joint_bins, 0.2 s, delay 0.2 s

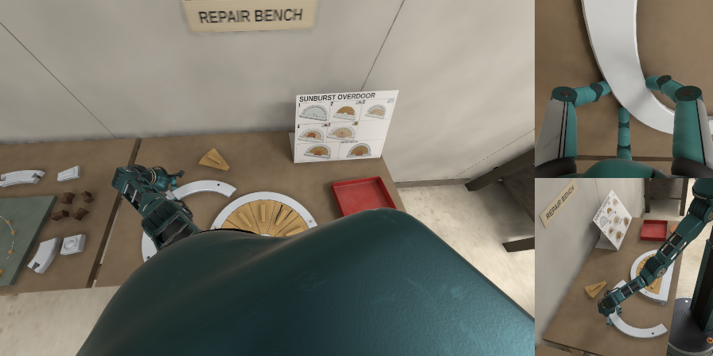R joints -14 45 38 -36 -71 -107, 611 78 856, -7 2 -100, -63 78 6, 54, tips 0 -31 151, 38 22 152, -27 15 151. Torso joints 743. Base. Head -37 61. Camera 83 -40 1620, 39 -30 -87, -60 -80 0

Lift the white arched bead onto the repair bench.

128 128 129 128 127 128 97 128 126 128 135 131 129 124 128 128 128 128 128 128 128 128
